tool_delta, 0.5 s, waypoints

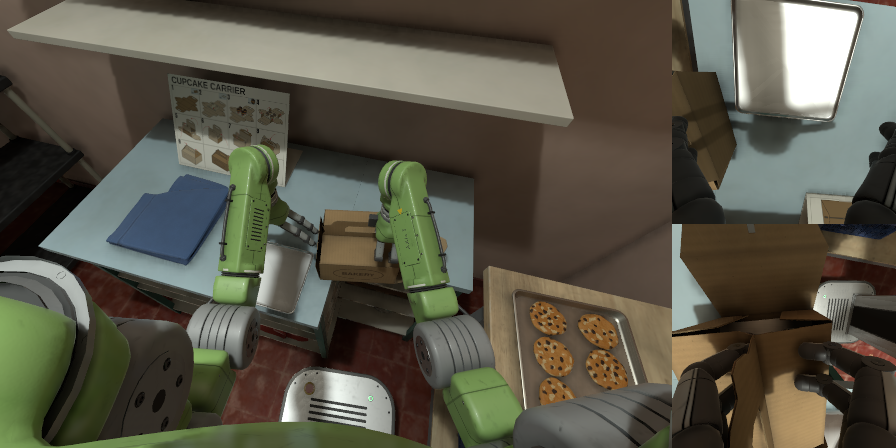R 129 668 353, -1 100 -7, -11 -7 -99, 27, tips 18 -22 132, 18 22 127, -18 18 126, -18 -22 131. L -159 649 390, 0 100 0, -98 0 19, 126, tips 18 101 127, 18 -102 129, -18 -102 129, -18 102 129. Base. Head 8 57. Camera 759, 0 84 54, 100 0 0

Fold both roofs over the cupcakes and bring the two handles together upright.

R501499503501500500485t500504497i500497502m500499503r500506497 L499499500500500500500t500499501i500500500m500499500r500500500 B500500500
